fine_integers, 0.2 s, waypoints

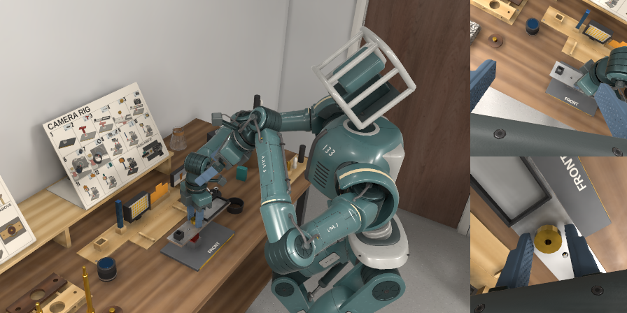R 494 28 115, 2 2 -100, -62 78 0, 36. L 446 194 426, 62 -16 -77, -25 -97 1, 110. Base. Camera 385 1238 1120, 0 -85 -53, -100 -3 5
49429,2814,11498,-10238,29413,129,3572,44556,19357,42568,28470,-3565,10350,11000,0,0,0

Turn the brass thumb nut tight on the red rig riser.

49444,2828,11520,-10249,29437,140,3572,44563,19361,42556,28468,-3564,10346,11000,-8,31,-3
